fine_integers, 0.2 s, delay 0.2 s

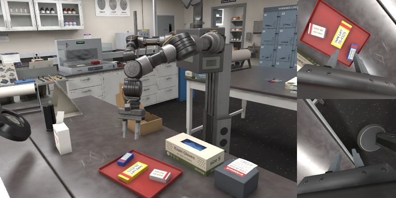R 460 -246 131, 0 0 -100, -100 -4 0, 34. L 627 522 145, 14 19 -97, 79 -61 0, 45. Base. Camera 785 1452 582, -24 -93 -28, -96 26 -4
46032,-24641,13118,22625,-21758,5,3426,62663,52170,14538,-27061,-13285,-3259,4533,0,0,0

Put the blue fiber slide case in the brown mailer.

46034,-24337,13215,22672,-21715,-6,3426,62420,52517,14529,-27069,-13301,-3264,4533,-3,0,-530
